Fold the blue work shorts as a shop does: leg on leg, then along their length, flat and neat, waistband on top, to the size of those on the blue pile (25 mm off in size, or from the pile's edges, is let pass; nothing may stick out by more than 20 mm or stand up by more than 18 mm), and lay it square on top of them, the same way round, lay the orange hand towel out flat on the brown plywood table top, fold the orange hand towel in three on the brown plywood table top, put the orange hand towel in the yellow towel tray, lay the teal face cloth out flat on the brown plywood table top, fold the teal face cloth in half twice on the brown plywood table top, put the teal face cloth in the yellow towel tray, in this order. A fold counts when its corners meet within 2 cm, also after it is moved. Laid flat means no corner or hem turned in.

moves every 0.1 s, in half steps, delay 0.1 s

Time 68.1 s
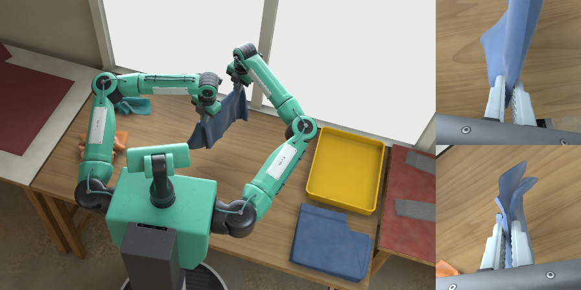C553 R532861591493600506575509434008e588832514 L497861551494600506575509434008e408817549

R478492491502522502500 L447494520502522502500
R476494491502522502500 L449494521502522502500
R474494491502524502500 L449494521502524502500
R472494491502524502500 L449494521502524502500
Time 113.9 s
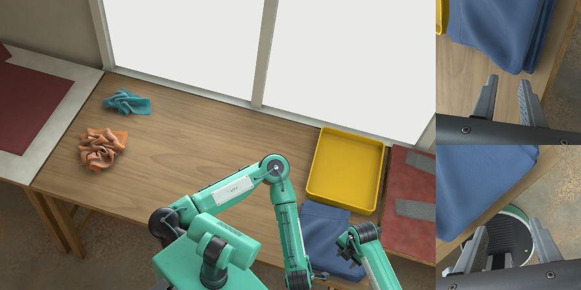C553 R628896420500600500565500424050e652858331 L590911427520574564478567429025e557830472

L503496524492494498500
L507496534488490496500
L511496544484484494500
L513494552480480495503
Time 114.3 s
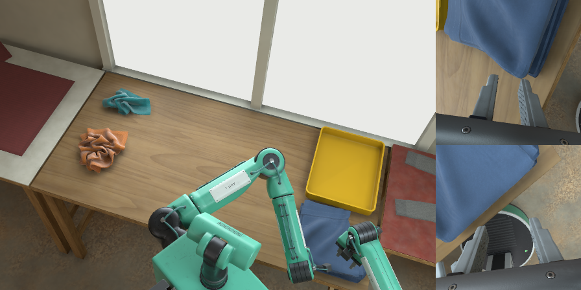C553 R628896420500600500565500424050e652858332 L592910434517579559486561422025e552830481

L514496556480480493500
L514496556480482493500
L514498554478480493500
L515500552478480493500
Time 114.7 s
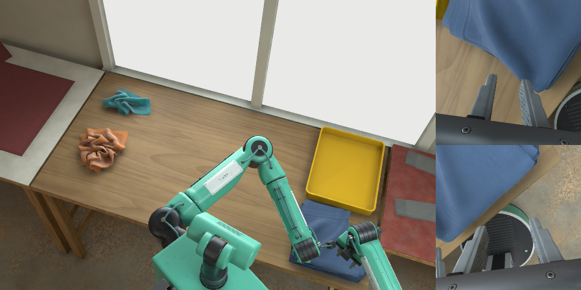C553 R628896420500600500565500424050e652858331 L595910446513587548501548412028e542832494

L515500550480480493500
L515500548480480493500e457514543
L515500548480480495500e459516539
L515500546480480495500e461516535
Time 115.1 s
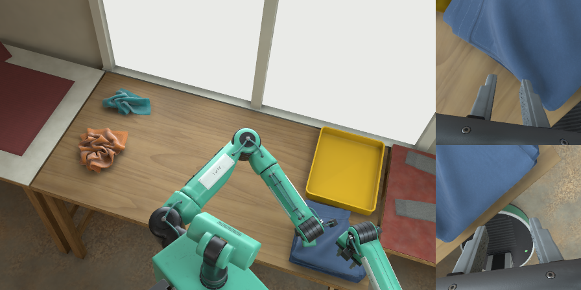C553 R628896420500600500565500424050e652858331 L599910456511593536516534407028e533836504

L515502546480478497500
L515502548480478501500
L515506548482478503500
L515510548482478503500
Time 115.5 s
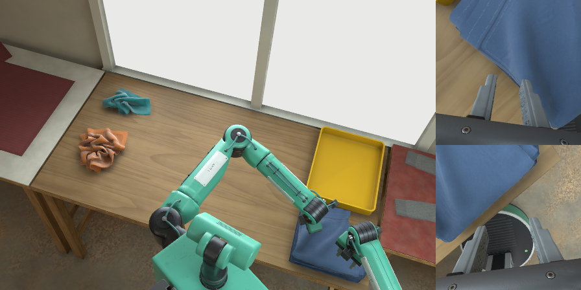C553 R628896420500600500565500424050e652858331 L603911467507597523531520407028e527840509

L515512544482476503500
L517514542482476501500
L517518538482478501500
L513522534482478503500
